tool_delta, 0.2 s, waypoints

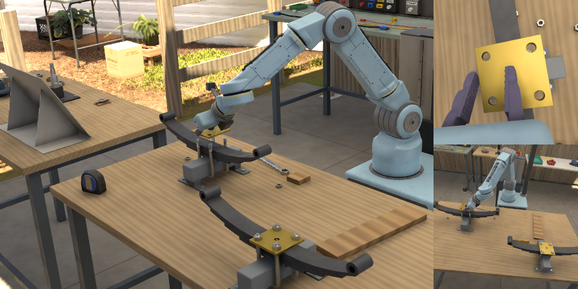R -67 661 1786, -44 71 55, 77 -1 63, 35. Camera 824, -3 37 93, 100 7 0

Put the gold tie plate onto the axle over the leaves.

R492500508500500500465
